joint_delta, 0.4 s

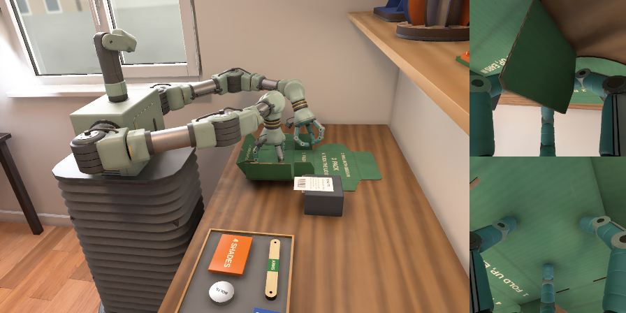R joints 92 -17 -94 55 -118 105 98, 496 177 17, 0 1 -100, -51 86 1, 89, tips 0 -53 147, 46 26 146, -45 26 147. L joints 93 49 -98 73 -85 66 84, 650 281 44, 34 -45 -83, 16 89 -42, 32, tips 0 24 133, 21 -12 133, -20 -12 133. Torso joints 245. Base. Camera 596 -934 622, -19 87 -46, 98 18 -7

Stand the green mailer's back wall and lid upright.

R481495488498490488510510t500501500i505504502m492503500 L532536495572481512544499t500499499i500500499m500500500 B500500500
